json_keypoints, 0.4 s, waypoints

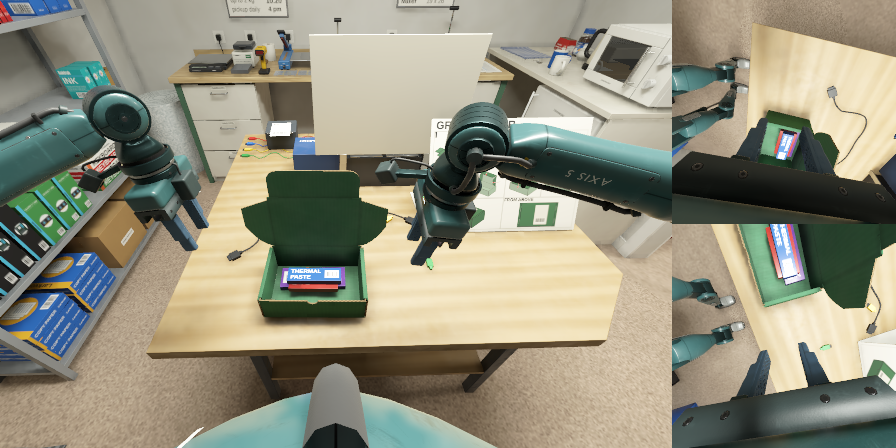R 435 -136 209, 11 11 -99, 99 -5 11, 40. L 464 246 213, -3 -14 -99, 100 0 -3, 45. Base. Head 0 43. Camera 113 0 561, 73 0 -68, 0 -100 0
{"right": {"points": [420.9, -148.7, 327.6, 404.9, -134.3, 205.7, 464.5, -137.2, 212.3]}, "left": {"points": [467.2, 263.0, 331.5, 496.6, 245.7, 211.9, 431.4, 245.5, 213.7]}, "base": [0.0, 0.0, 0.000], "head": [0.000, 0.750]}

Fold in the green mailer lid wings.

{"right": {"points": [537.2, -151.8, 338.2, 505.8, -114.3, 224.6, 565.9, -115.5, 223.5]}, "left": {"points": [573.4, 244.5, 330.5, 597.7, 202.2, 216.8, 537.5, 202.0, 220.0]}, "base": [0.2, -0.1, 0.000]}
